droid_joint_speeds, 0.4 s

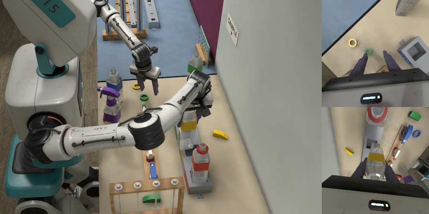R joints 109 16 -109 74 122 -73 136, 521 -18 208, -4 25 -97, -100 -10 2, 55. L joints 106 61 -123 121 73 -76 119, 416 333 78, 15 21 -97, 84 -55 1, 60. Torso joints 293. Base. Camera 268 -1012 1241, 11 72 -68, 99 -13 2

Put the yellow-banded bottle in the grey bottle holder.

[-0.14, -0.07, -0.04, -0.19, -0.08, 0.10, 0.07, 0.64, -0.12, 0.19, -0.06, -0.02, -0.11, 0.05, 0.25, 0.53, 0.000, 0.000, 0.000, 0.000]
